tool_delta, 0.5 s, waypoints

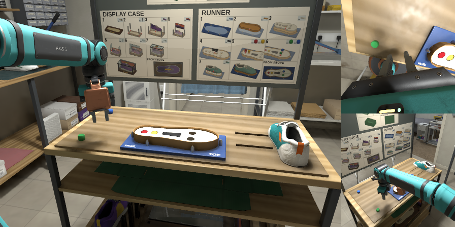R -251 325 783, 2 100 0, 96 -1 29, 31. Camera 423, 0 37 93, 100 1 0

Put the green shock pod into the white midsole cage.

R530423530501501500500
